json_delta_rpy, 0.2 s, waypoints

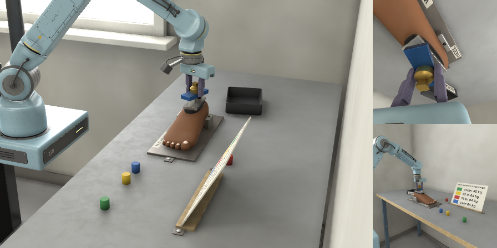R 594 103 122, 0 1 -100, -93 37 0, 34. Camera 1025 -1303 667, -27 87 -41, 95 31 2

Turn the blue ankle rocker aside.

{"arm": {"position": {"x": 3.8, "y": 5.8, "z": -1.0}, "rotation": {"roll": -0.4, "pitch": 0.3, "yaw": -20.8}, "grip": 0.39}}
